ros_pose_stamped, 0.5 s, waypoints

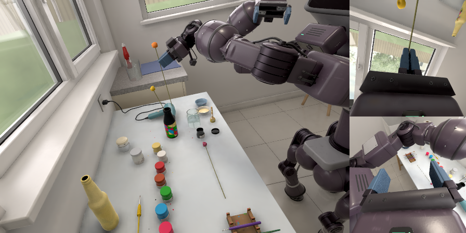R 467 -69 510, 44 85 -28, 90 -40 18, 94. L 884 -123 415, 87 1 -49, -8 99 -12, 2. Camera 895 696 648, -1 -85 -52, -98 12 -17
right_pose: {position: {x: 0.4671, y: -0.0691, z: 0.5097}, orientation: {x: -0.641, y: -0.481, z: -0.537, w: 0.264}}
right_gripper: {position: 0.0940}
left_pose: {position: {x: 0.8842, y: -0.1226, z: 0.4151}, orientation: {x: -0.066, y: 0.861, z: -0.032, w: 0.503}}
left_gripper: {position: 0.0024}

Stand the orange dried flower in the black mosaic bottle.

right_pose: {position: {x: 0.4671, y: -0.0693, z: 0.5096}, orientation: {x: -0.640, y: -0.481, z: -0.538, w: 0.264}}
left_pose: {position: {x: 0.8972, y: -0.1802, z: 0.4172}, orientation: {x: 0.009, y: 0.843, z: -0.012, w: 0.537}}
left_gripper: {position: 0.0004}
